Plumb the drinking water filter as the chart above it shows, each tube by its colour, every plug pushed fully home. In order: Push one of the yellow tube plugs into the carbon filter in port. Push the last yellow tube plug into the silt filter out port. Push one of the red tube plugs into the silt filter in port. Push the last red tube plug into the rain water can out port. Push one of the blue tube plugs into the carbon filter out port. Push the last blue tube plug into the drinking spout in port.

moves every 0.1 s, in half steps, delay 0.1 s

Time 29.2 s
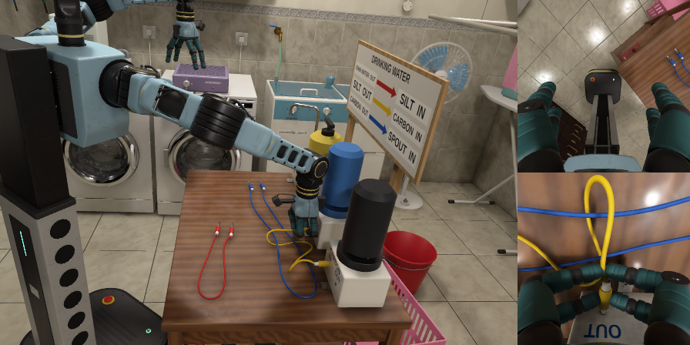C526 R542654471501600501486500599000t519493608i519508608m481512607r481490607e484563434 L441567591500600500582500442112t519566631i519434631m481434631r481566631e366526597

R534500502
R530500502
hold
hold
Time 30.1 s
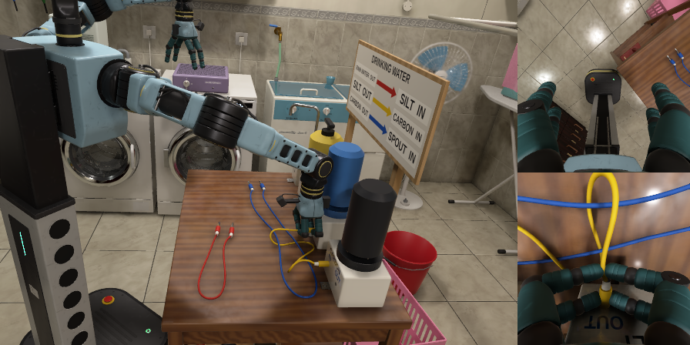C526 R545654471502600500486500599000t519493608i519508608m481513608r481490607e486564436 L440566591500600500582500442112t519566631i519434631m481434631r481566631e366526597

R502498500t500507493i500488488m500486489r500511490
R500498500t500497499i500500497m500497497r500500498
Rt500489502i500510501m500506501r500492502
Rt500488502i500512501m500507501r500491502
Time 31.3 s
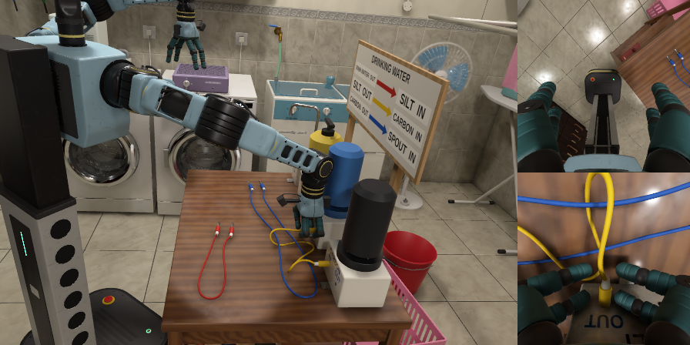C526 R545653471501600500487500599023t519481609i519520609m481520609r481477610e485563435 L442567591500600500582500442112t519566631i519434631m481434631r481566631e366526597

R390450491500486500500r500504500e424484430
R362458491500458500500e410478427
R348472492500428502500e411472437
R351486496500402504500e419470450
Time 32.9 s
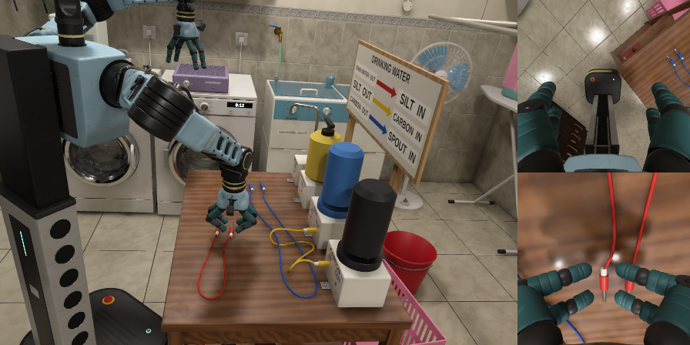C526 R493653470500600500400500502023t519481609i519520609m481520609r481481609e460553417 L442567591500600500582500442112t519566631i519434631m481434631r481566631e366526597

hold
R496504502500510500500
R496512502500522500500
R494526501500530500500
R494536501500534500500
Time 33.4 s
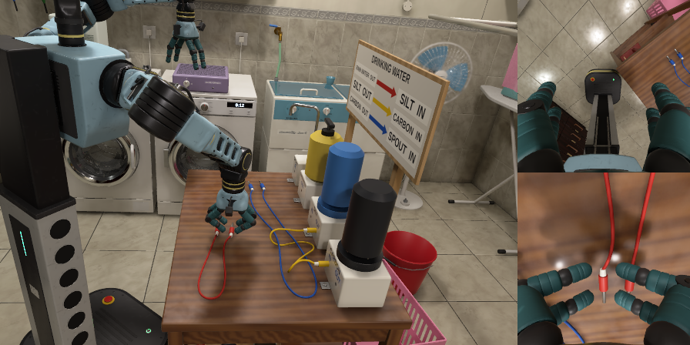C526 R493654470500600500400500506023t519481609i519520609m481520609r481481609e461553417 L441567591500600500582500442112t519566631i519434631m481434631r481566631e366526597

R494544501500526500500
R496546502500518500500
R496534502
hold
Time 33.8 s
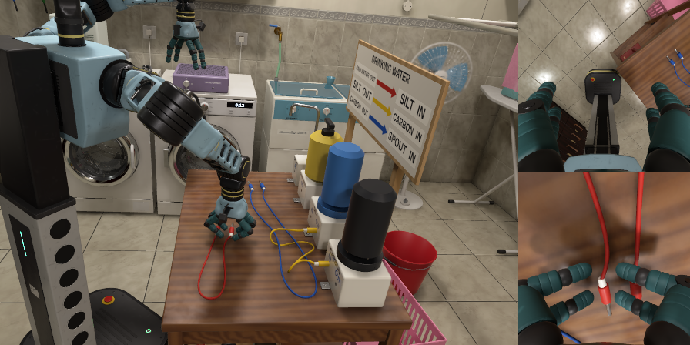C526 R492660470500600500402500521023t519481609i519520609m481520609r481481609e465556419 L441567591500600500582500442112t519566631i519434631m481434631r481566631e366526597

R496506500
Rt500505500i500495500m500495500r500505500
hold
hold
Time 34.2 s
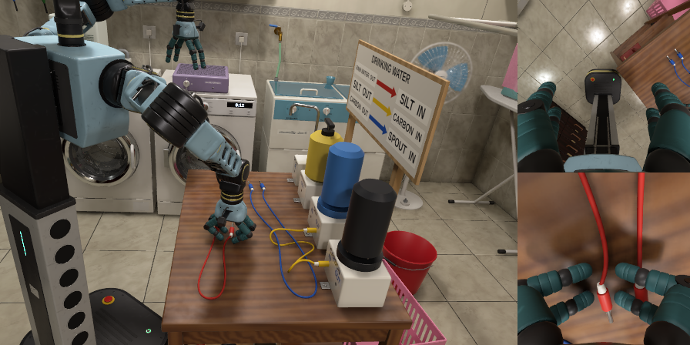C526 R492662470500600500403500523020t519482609i519519609m481519609r481482609e466556419 L441567591500600500582500442112t519566631i519434631m481434631r481566631e366526597

Rt500504501i500496501m500496501r500504501
Rt500504501i500496501m500496501r500504501
Rt500504501i500496501m500501501r500499501
Rt500504501i500496501
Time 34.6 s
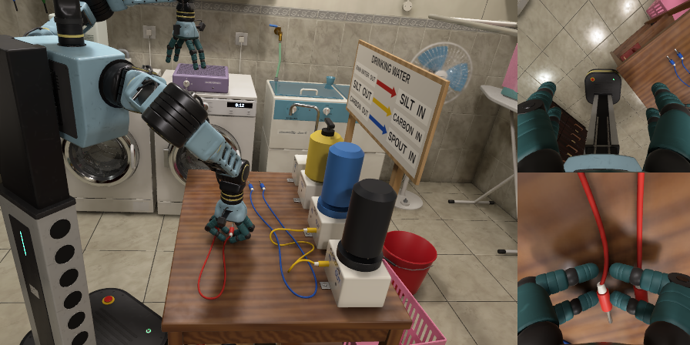C526 R492662470500600500403500523008t519488608i519513608m481514609r481487609e466556420 L441567591500600500582500442112t519566631i519434631m481434631r481566631e366526597

Rt500505500i500496500
Rt500504501i500496501
Rt500505501i500496501
Rt500502498i500496497m500496498r500504498
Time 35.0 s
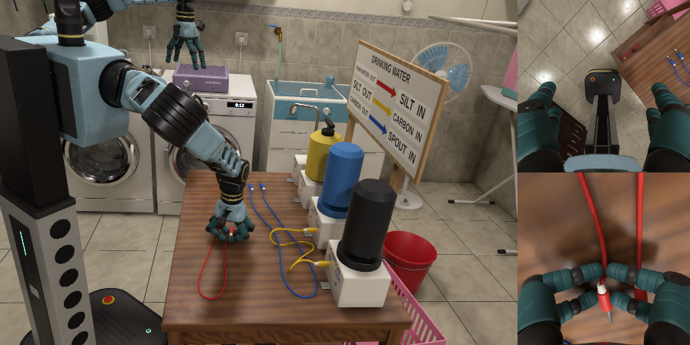C526 R492662470500600500403500523001t519493609i519510609m481515609r481486609e466556420 L441567591500600500582500442112t519566631i519434631m481434631r481566631e366526597

Rt500507494i500488491m500487492r500513492
Rt500512489i500481483m500481485r500519485
Rt500513489i500481483m500481484r500519484
hold
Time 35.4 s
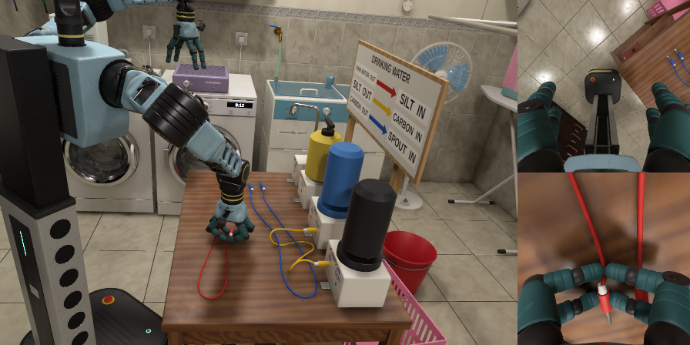C526 R492662470500600500403500523000t519494608i519508608m481512607r481489607e466556420 L441567591500600500582500442112t519566631i519434631m481434631r481566631e366526597

Rt500512490
hold
hold
hold
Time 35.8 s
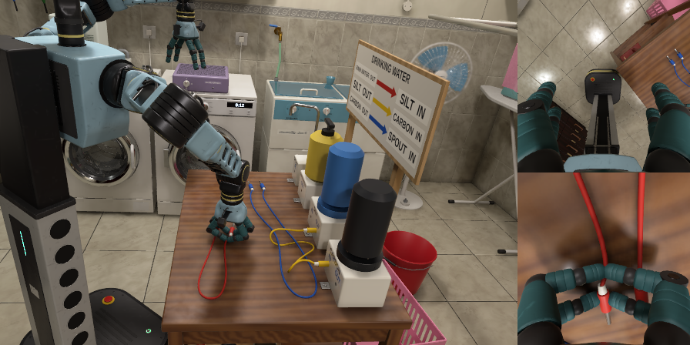C526 R492662470500600500403500523000t519496607i519507607m481512607r481489607e466556420 L441567591500600500582500442112t519566631i519434631m481434631r481566631e366526597

hold
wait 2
R500480500498502500500e489502495
R502458502498508500500
R515426512500528500500
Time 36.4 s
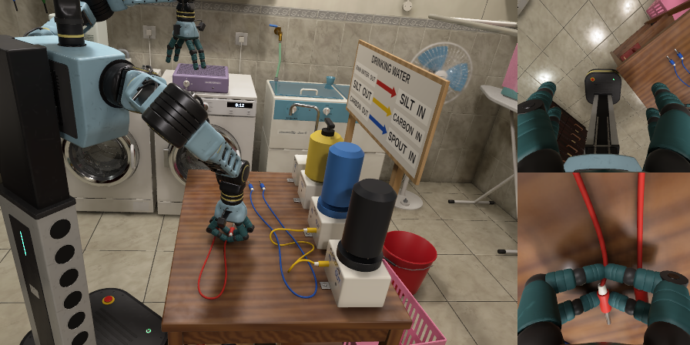C526 R492662470500600500403500524000t519496607i519507607m481512607r481489607e466556419 L441567591500600500582500442112t519566631i519434631m481434631r481566631e366526597

R526408521500552500500
R540414533500576500500
R553432541500594500500e519520506
R565458546502606500500e540530517
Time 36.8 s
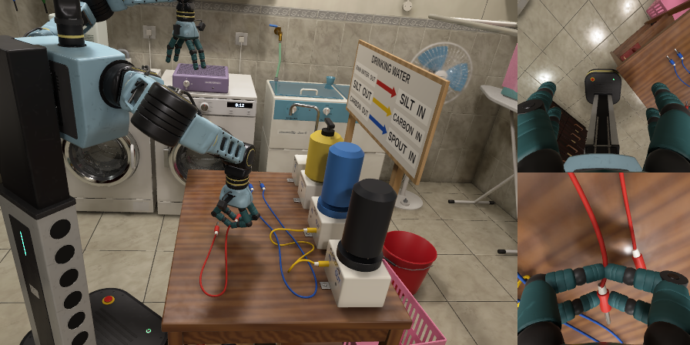C526 R496650473500600500410500544000t519496607i519507607m481512607r481489607e461555417 L441567591500600500582500442112t519566631i519434631m481434631r481566631e366526597

R573478549502612500500e557536529
R581500550502612498500i500483485
R591516549500610498500
R601532547500600498500
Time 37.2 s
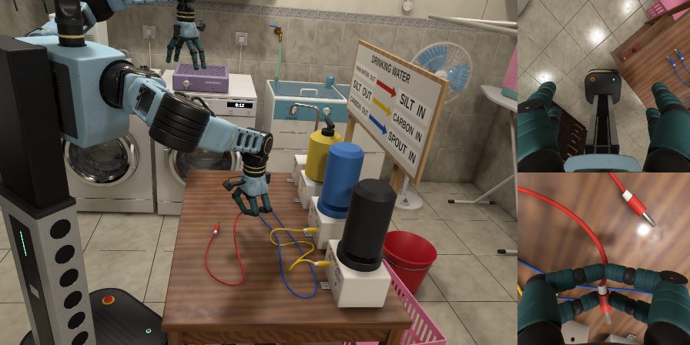C526 R507646480500600500450500586000t519496607i519506607m481512607r481489608e469560421 L442567591500600500582500442112t519566631i519434631m481434631r481566631e366526597

R606542543500586498500
R597542532500562498500
R578534522500538496500
R551522510
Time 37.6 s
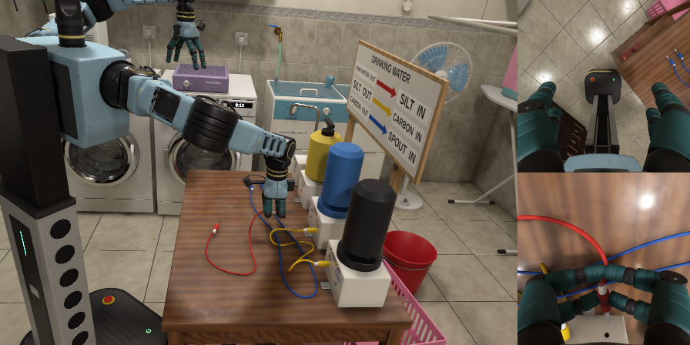C526 R523652487500600500496500600000t519496607i519506607m481512607r481489608e482564431 L442567591500600500582500442112t519566631i519434631m481434631r481566631e366526597

hold
R508502499500502498500
hold
hold
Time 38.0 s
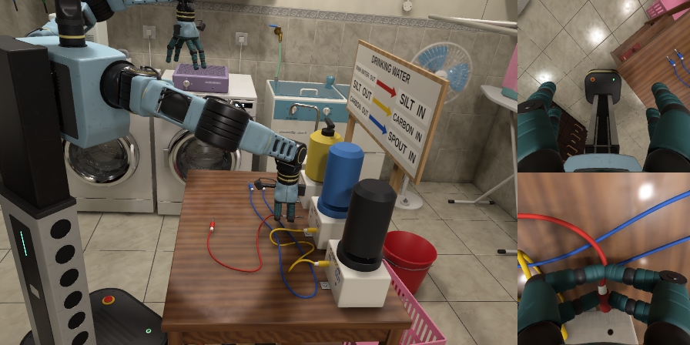C526 R530654488501600500505500600000t519496607i519506607m481512607r481489608e486565435 L441567591500600500582500442112t519566631i519434631m481434631r481566631e366526597

hold
hold
R498498500
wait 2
R490498501
R484496500
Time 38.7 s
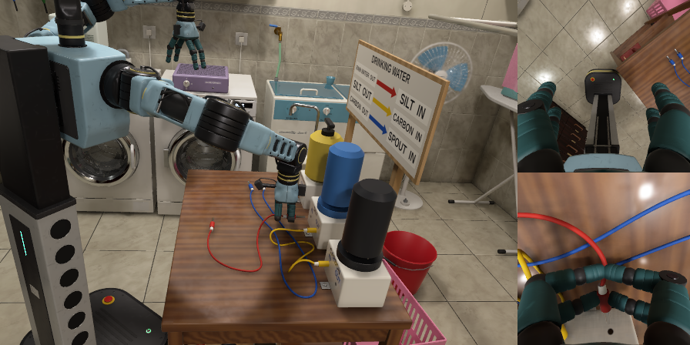C526 R530654488501600500505500600000t519496607i519506607m481512607r481489608e486565435 L441567591500600500582500442112t519566631i519434631m481434631r481566631e366526597

R500496500
R520496502
R534498502
R536498502
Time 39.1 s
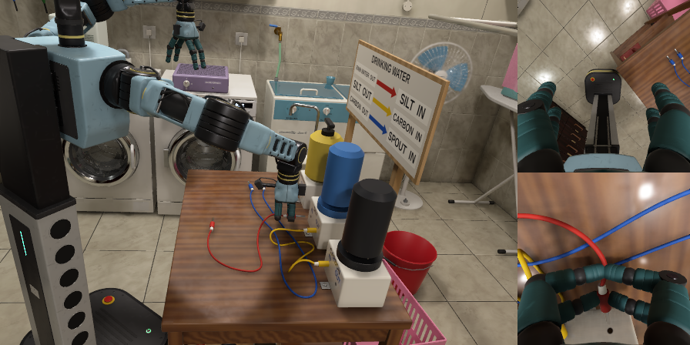C526 R531654489501600500505500600000t519495607i519506607m481512607r481489608e486565436 L441567591500600500582500442112t519566631i519434631m481434631r481566631e366526597

R532498502
R528498501500498498500
R526496501
R526498503500496498500
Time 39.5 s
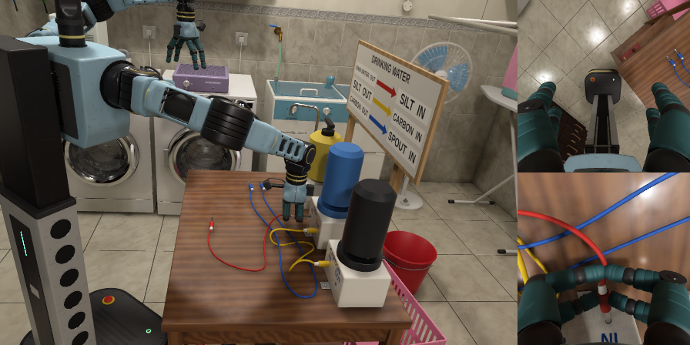C526 R536654489501600500504500600000t519495607i519506607m481512607r481489608e488565438 L442567591500600500582500442112t519566631i519434631m481434631r481566631e366526597

R528498501
R532498502
R532498504
R534498504
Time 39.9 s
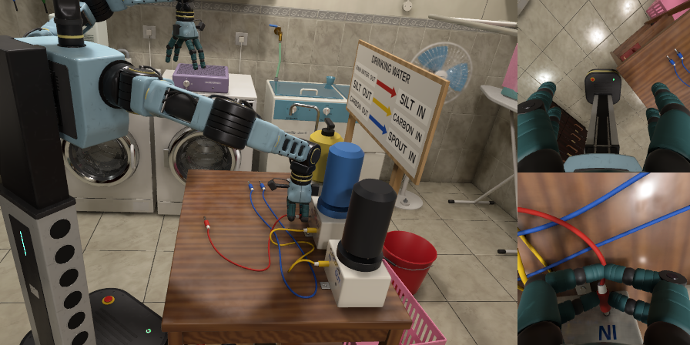C526 R540654489501600500503500600000t519495607i519506607m481511607r481489608e490566441 L441566591500600500582500442112t519566631i519434631m481434631r481566631e366526597

R530500504
hold
hold
hold
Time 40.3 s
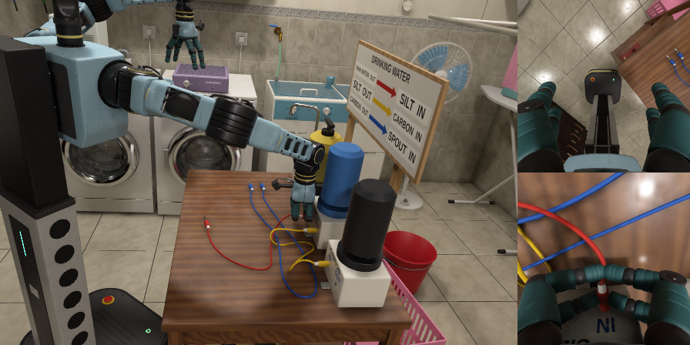C526 R542654489502600500503500600000t519495607i519506607m481511607r481488608e491566443 L441566591500600500582500442112t519566631i519434631m481434631r481566631e366526597

hold
R510498499
R506498501m500483486
R502498500t500505495i500490491m500488491r500513489
R500498500t500494500i500503499m500499498r500502497
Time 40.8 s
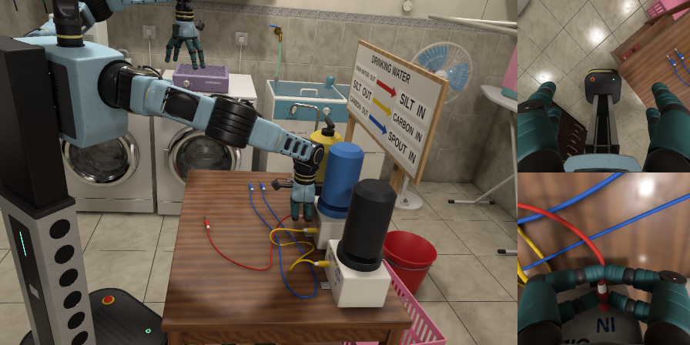C526 R542654489502600500503500600000t519495607i519506607m481511607r481488608e491566443 L441567591500600500582500442112t519566631i519434631m481434631r481566631e367527597

Rt500488501i500513502m500507501r500493500
Rt500486502i500514503m500509502r500493501
Rt500489502i500514502m500509502r500493501
R496498500t500495501i500508501m500504501r500496501
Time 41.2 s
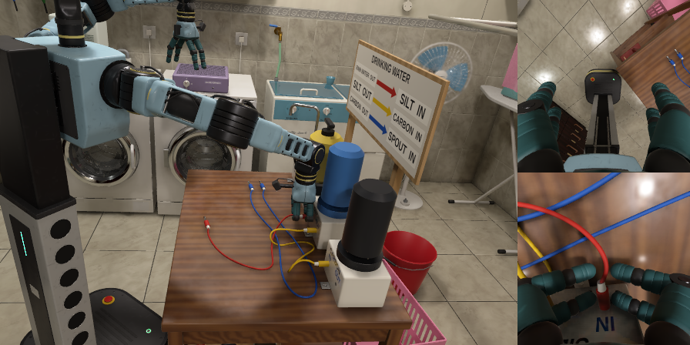C526 R543654490502600500503500600018t519483609i519517608m481518608r481482608e491566442 L442567591500600500582500442112t519566631i519434631m481434631r481566631e367526597

Rt500499500i500502500r500499500
Ri500499500
Ri500498500
hold
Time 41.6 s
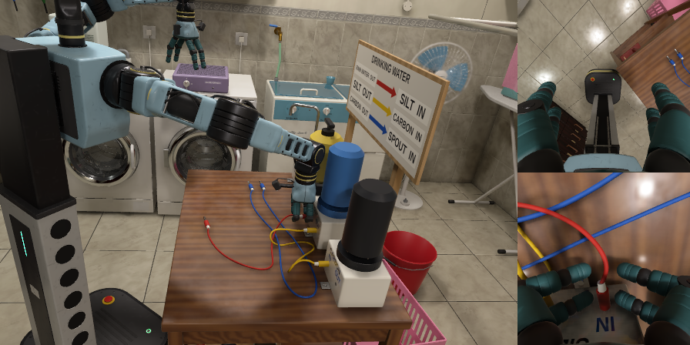C526 R542654490501600500503500600024t519480609i519520609m481520609r481480609e491566442 L441567591500600500582500442112t519566631i519434631m481434631r481566631e366526597

R490490499
R476474497m500499500
R448460494500498500500
R413450489500494500500
R385454486502476500500e438492428 Le504502500
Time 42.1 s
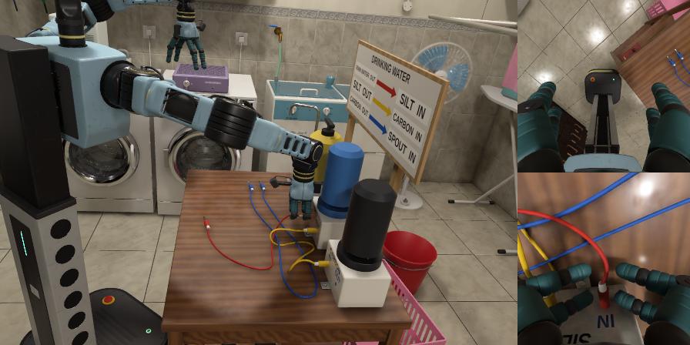C526 R540651489501600500503500600024t519480609i519520609m481520609r481480609e489565439 L442567591500600500582500442112t519566631i519434631m481434631r481566631e366526597

R363462479504446502500e425492422
R360476477505418505500e420494426
R366486474507398505500
R376492475507388507500
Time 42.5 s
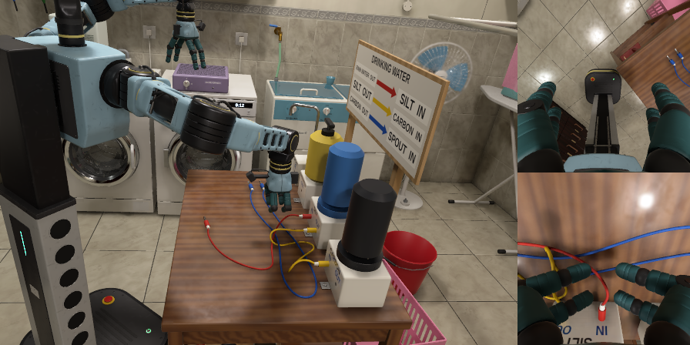C526 R521645487502600502480499598024t519480609i519520609m481519609r481480609e478563427 L441567591500600500582500442112t519566631i519434631m481434631r481566631e366526597

R386496474507384507500
R392498477505382509500e447484469
R396500477503382508500
R408504477503380508500
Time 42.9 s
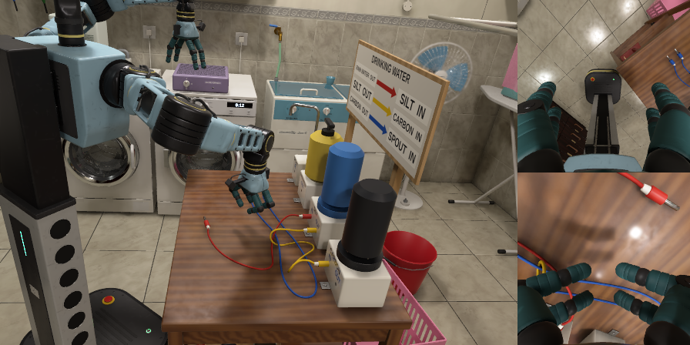C526 R503644483497600505428494569024t519480609i519520609m481519609r481480609e467560420 L441567591500600500582500442112t519566631i519434631m481434631r481566631e366526597

R426510475501380508500e481482492
R432520476501384508500e492482497
R424532477499392508500e500486502
R418540482499412506500
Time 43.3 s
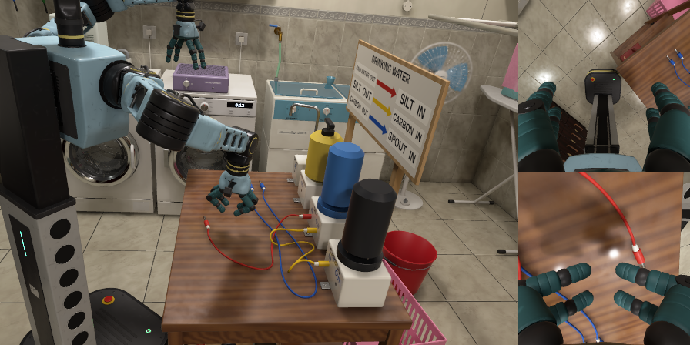C526 R490646479491600501401491512024t519480609i519520609m481519609r481480609e463558418 L441567591500600500582500442112t519566631i519434631m481434631r481566631e366527597

R421540488500438504500
R438530495500464502500
hold
hold
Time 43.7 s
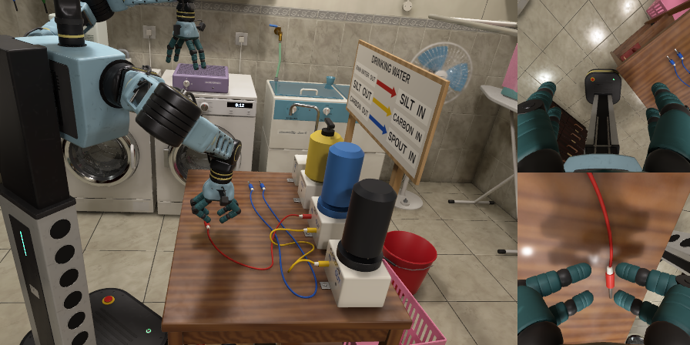C526 R479652477489599497405488473023t519480609i519520609m481519609r481480609e463556418 L441567591500600500582500442112t519566631i519434631m481434631r481566631e366526597

R490502499
hold
hold
hold
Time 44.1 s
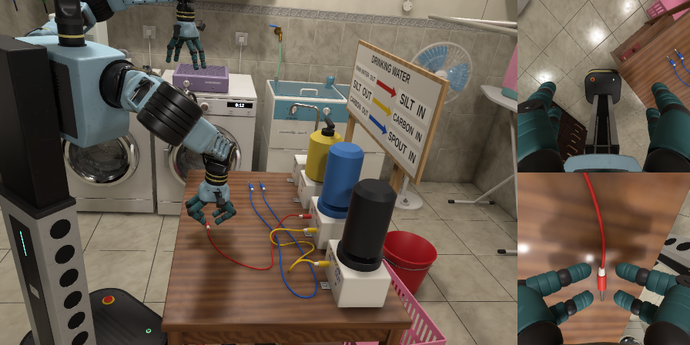C526 R477653477488599496405488470023t519480609i519520609m481519609r481480609e464555419 L441567591500600500582500442112t519566631i519434631m481434631r481566631e366526597

R498508500501504492500
R498518500504508484500
R496530500506512481500
R496538500506512483500
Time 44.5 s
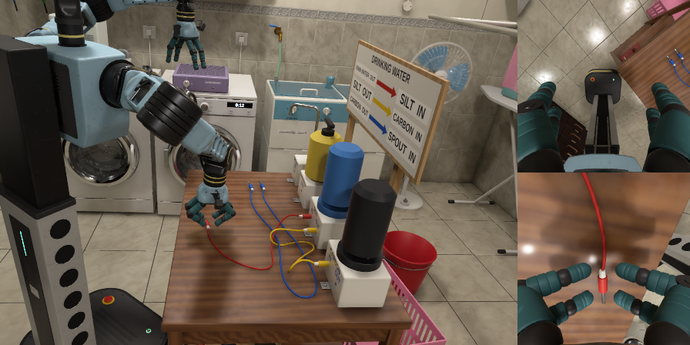C526 R477655477493600498404492472023t519480609i519520609m481519609r481480609e464555418 L441567591500600500582500442112t519566631i519434631m481434631r481566631e366526597

R496542500504508486500
R496542500
R496530500
hold
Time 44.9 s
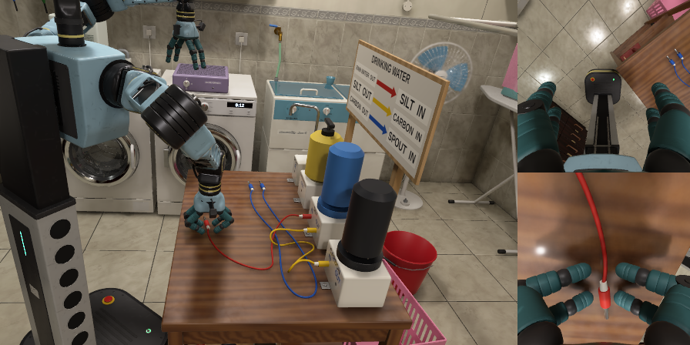C526 R477661477499600500403499476023t519480609i519520609m481519609r481480609e466557419 L441567591500600500582500442112t519566631i519434631m481434631r481566631e366526597

Rr500500501
Rt500504501i500496501m500496501r500504501
hold
Rt500504501i500496501m500496501r500504501
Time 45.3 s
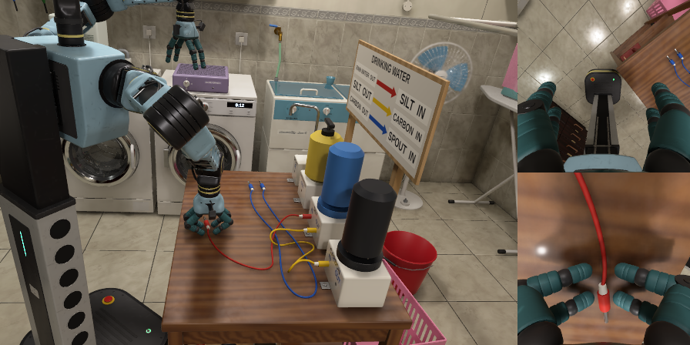C526 R476662477500600500403500476019t519482608i519518608m481517608r481482608e467557420 L441567591500600500582500442112t519566631i519434631m481434631r481566631e366526597

Rt500504501i500496501m500496501r500504501
Rt500504501i500496501m500496501r500504501
Rt500504501i500496501m500498501r500504501
Rt500504501i500496501m500501501r500499501
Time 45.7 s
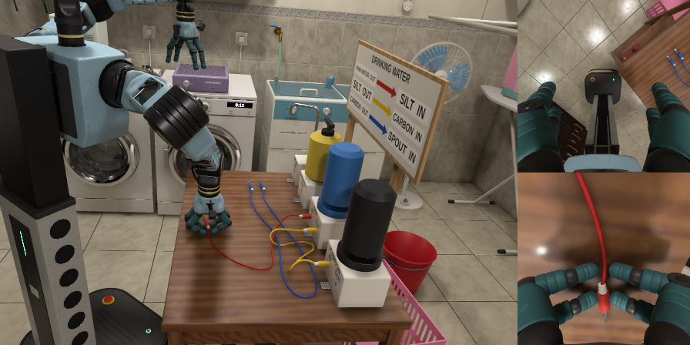C526 R476662477500600500403500476009t519488609i519513609m481513609r481486609e467557420 L441567591500600500582500442112t519566631i519434631m481434631r481566631e367527597

Rt500505500i500495500
Rt500505500i500495500
Rt500504501i500496501
Rt500504501i500496501
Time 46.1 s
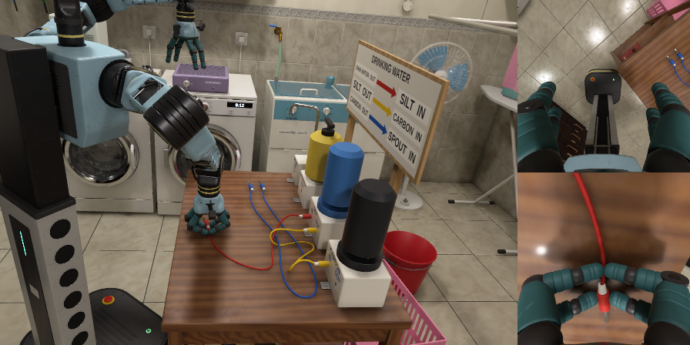C526 R476662477500600500403500476000t519493609i519508609m481513608r481486608e467557420 L441567591500600500582500442112t519566631i519434631m481434631r481566631e367527597

Rt500505501
Rt500503498i500496497m500495498r500505498
Rt500508493i500487490m500487491r500513491
Rt500512488i500481482m500481484r500519484
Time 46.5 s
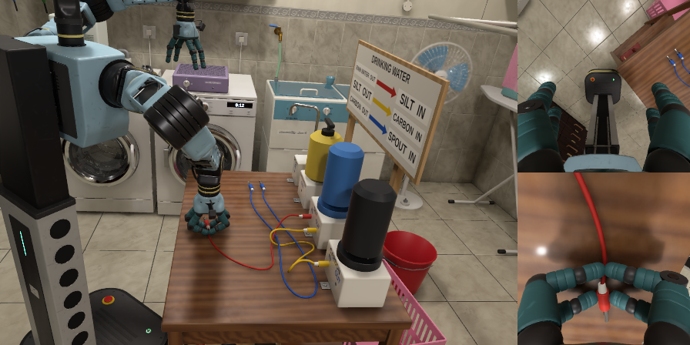C526 R476662477500600499403500476000t519495609i519508609m481513609r481487609e467557420 L441567591500600500582500442112t519566631i519434631m481434631r481566631e367527597

Rt500513488i500480481m500481483r500519483
hold
hold
R516492500502502500500m500482484e491504495
R532476502502506500500
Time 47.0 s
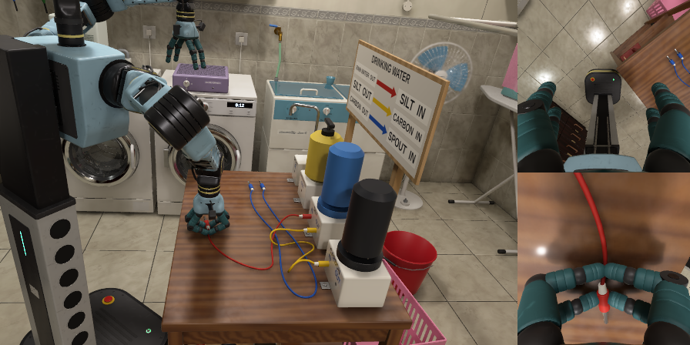C526 R476662477500600499403500476000t519495608i519507608m481511608r481488608e467557420 L441567591500600500582500442112t519566631i519434631m481434631r481566631e367527597

R553450514502518500500
R559428531500534500500
R553420561500558500500
R542424582500580500500
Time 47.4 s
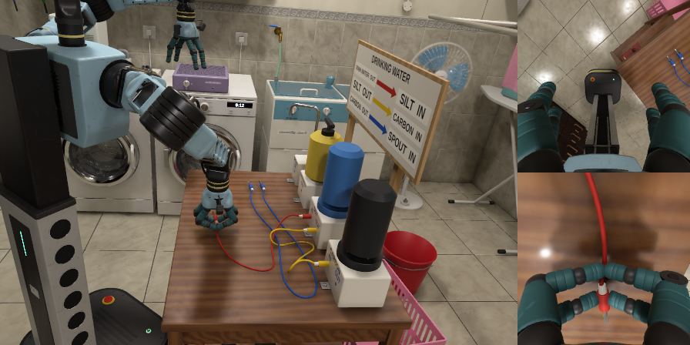C526 R483657479500600500401500484000t519495608i519507608m481511608r481488608e465558419 L442567591500600500582500442112t519566631i519434631m481434631r481566631e366526597

R535438595500596500500e564538536
R534454599500604498500e575536549
R547472598500608498500e585532565
R560484600502608498500
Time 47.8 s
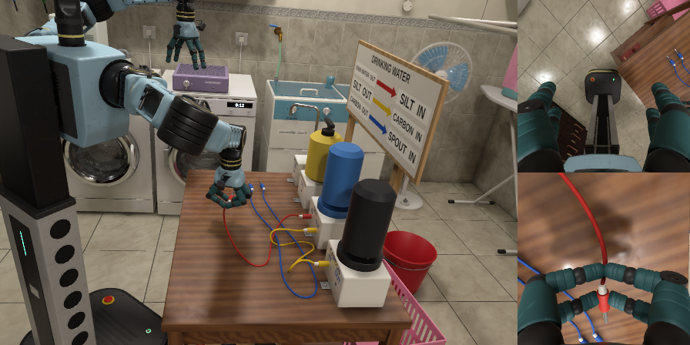C526 R490646492500600500405500530000t519495608i519507608m481511608r481488608e473562423 L441567591500600500582500442112t519566631i519434631m481434631r481566631e366526597

R572496601502608498500
R580504604502608498500
R590514606502608498500
R596524604502606498500
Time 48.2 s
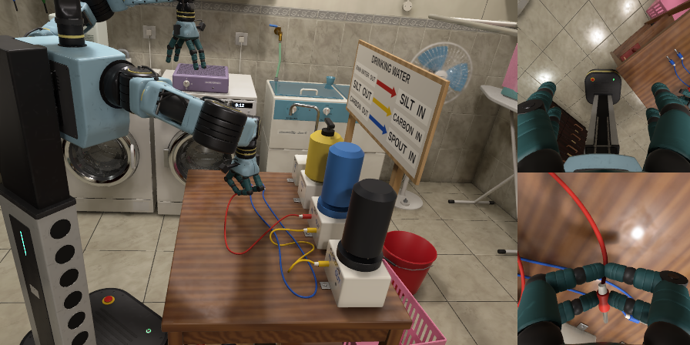C526 R501645507500600500437500578000t519495608i519507608m481511608r481488608e487565437 L441567591500600500582500442112t519566631i519434631m481434631r481566631e366527597

R602532593502596498500
R601538579500580496500e548502606
R588534557500556496500
R572528535500536496500
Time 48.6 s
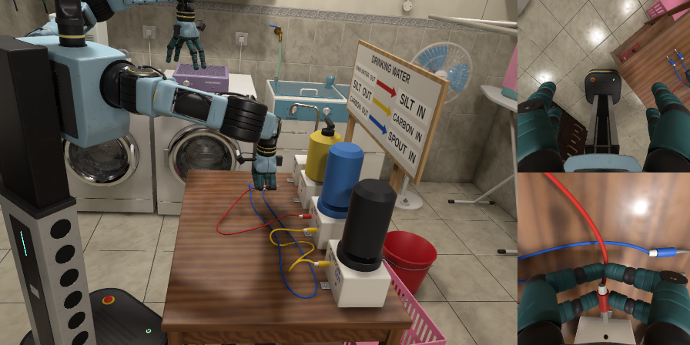C526 R517650522500600499485501599000t519495608i519507608m481511608r481488608e497567454 L442567591500600500582500442112t519566631i519434631m481434631r481566631e366526597

R546516518i500481482
hold
R508502501502502498500
hold
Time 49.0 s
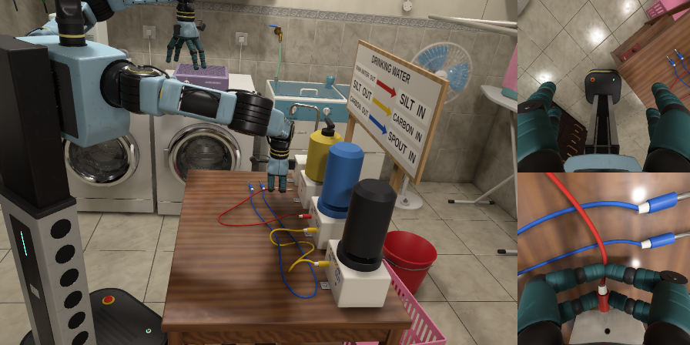C526 R526654527501600499501501600000t519495608i519507608m481511608r481488608e500567463 L442567591500600500582500442112t519566631i519434631m481434631r481566631e366526597

hold
hold
R488500497500498496500
R484500496501496494500
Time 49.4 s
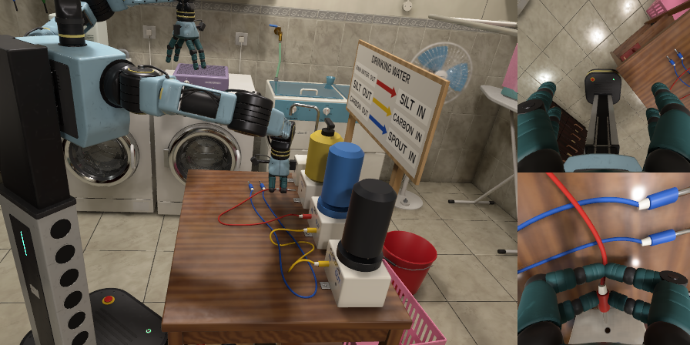C526 R526654527501600500501500600000t519495608i519507608m481511608r481488608e500567463 L441567591500600500582500442112t519566631i519434631m481434631r481566631e366526597

R500500498
R522498501500496496500
R534498502
R534498502
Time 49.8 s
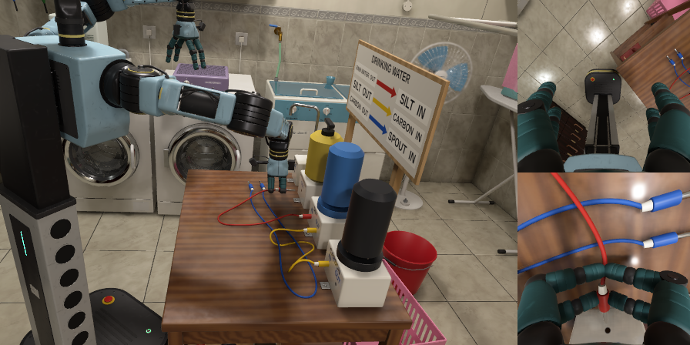C526 R527654527503600500499500600000t519495608i519507608m481511608r481488608e499567462 L441567591500600500582500442112t519566631i519434631m481434631r481566631e366526597

R532498502
R528498501
R528498501
R528498501
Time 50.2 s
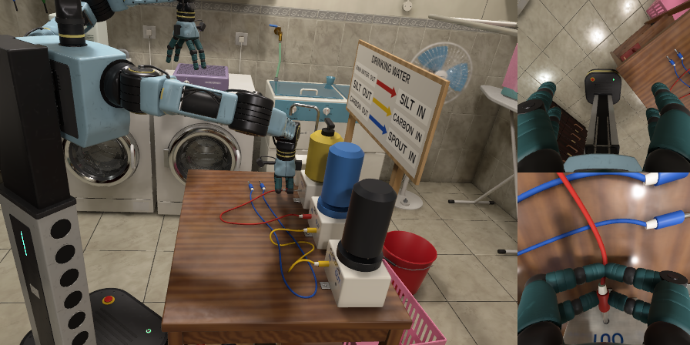C526 R532654527503600500499500600000t519495608i519507608m481511608r481488608e500567464 L442567591500600500582500442112t519566631i519434631m481434631r481566631e366526597

R528498501
R530498502
R530498502
R532498502
